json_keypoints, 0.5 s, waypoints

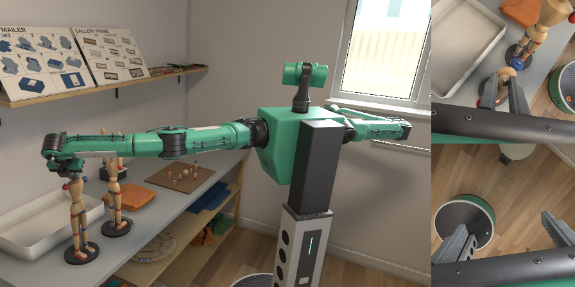R 419 -459 279, 0 0 -100, 0 -100 0, 110. L 50 930 362, 59 -17 -79, -26 -97 1, 16. Base. Camera -1159 783 927, 89 -30 -34, -30 -95 6
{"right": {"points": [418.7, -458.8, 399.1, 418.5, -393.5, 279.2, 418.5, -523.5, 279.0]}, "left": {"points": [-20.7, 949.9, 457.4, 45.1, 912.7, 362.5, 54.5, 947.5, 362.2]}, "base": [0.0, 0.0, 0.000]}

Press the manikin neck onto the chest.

{"right": {"points": [419.4, -455.5, 400.2, 419.2, -390.4, 280.3, 419.2, -520.4, 280.2]}, "left": {"points": [-19.7, 953.1, 460.5, 46.5, 922.3, 364.8, 52.0, 941.9, 364.4]}, "base": [-0.2, -0.3, -0.001]}
